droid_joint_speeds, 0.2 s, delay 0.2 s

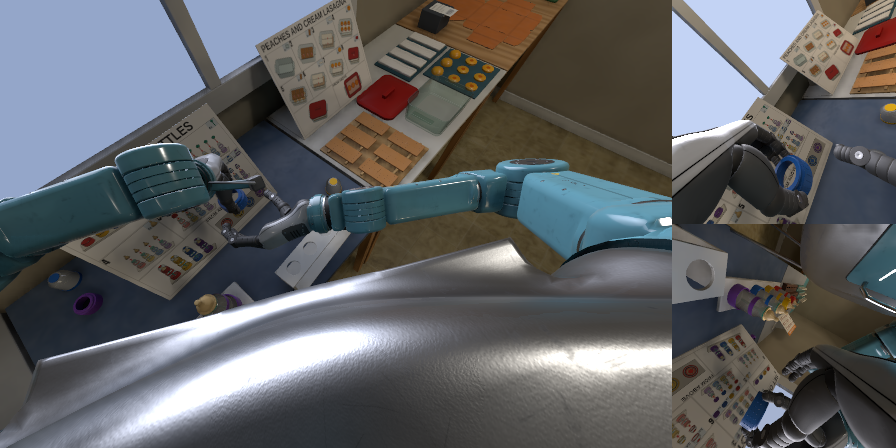R joints 47 33 -85 125 10 -21 -44, 337 92 252, 76 59 -27, -62 79 0, 84, tips 15 -2 125, 21 97 125, 4 96 125. L joints 64 38 -77 134 31 -107 92, 391 131 242, 0 0 -100, -98 -17 0, 47, tips 16 -14 124, 21 -76 125, 4 -76 126. Torso joints 412. Base. Camera 97 -16 646, 41 -10 -91, -25 -97 0

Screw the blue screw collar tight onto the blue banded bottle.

[0.01, 0.00, 0.00, -0.01, 0.01, 0.01, 0.00, 0.12, 0.000, 0.000, 0.000, 0.000, 0.000, 0.000, 0.000, 0.000, 0.000, 0.00, 0.00, 0.00, -0.01, 0.00, 0.01, -0.01, 0.67, 0.000, 0.000, 0.000, 0.000, 0.000, 0.000, 0.000, 0.000, 0.000, 0.000, -0.238, 0.174, 0.19]
